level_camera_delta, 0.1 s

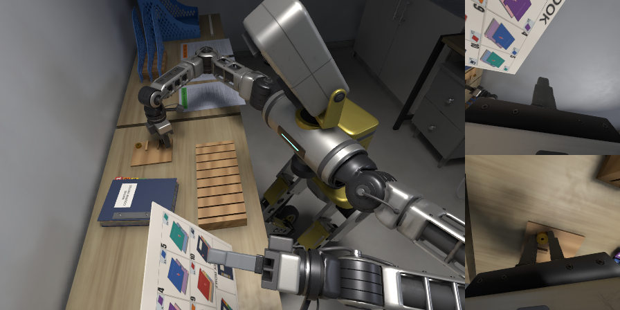R -291 706 725, 0 100 0, 59 0 -81, 22. L -46 411 164, -98 -2 19, -6 -90 -42, 0. Base. Camera 728, -4 74 68, 100 5 0

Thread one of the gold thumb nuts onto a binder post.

R500498500500500500478 B500500500
